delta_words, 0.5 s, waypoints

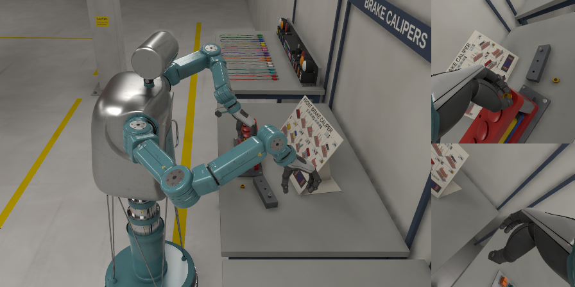R 261 756 956, 0 100 0, 99 0 16, 59, tips 15 10 125, 24 84 125, 6 84 125. L 143 904 1492, 2 100 3, -95 1 30, 10, tips 15 -33 124, 24 -57 125, 6 -59 125. Base. Camera 1074, 1 53 85, 100 -1 0

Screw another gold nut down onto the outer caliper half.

R right 0 close 1t500501500i500500500m500500500 L left 1 down 1 away 1 cw 18 close 10t500488496i499503499m500508496 B500500500
